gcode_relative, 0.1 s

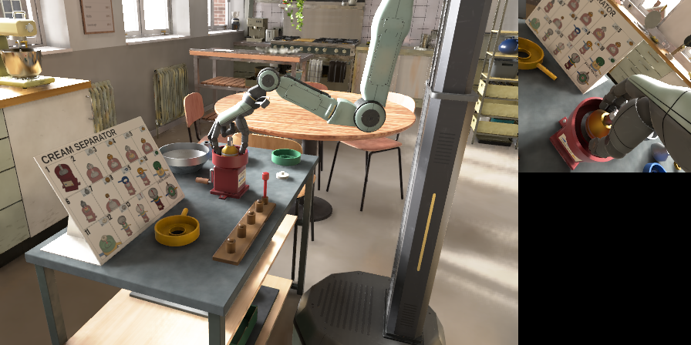R 535 142 158, -1 0 -100, 95 32 -1, 60, tips 20 16 149, 31 95 150, 8 96 150, -14 51 67. Base. Camera 64 1337 599, 27 -88 -38, -95 -30 3

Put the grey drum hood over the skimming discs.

G91 G1 X0.0 Y0.0 Z10.5 A0.0 B0.0 C0.0 S62.2
M100 (ring) 0.0 -0.2 3.2
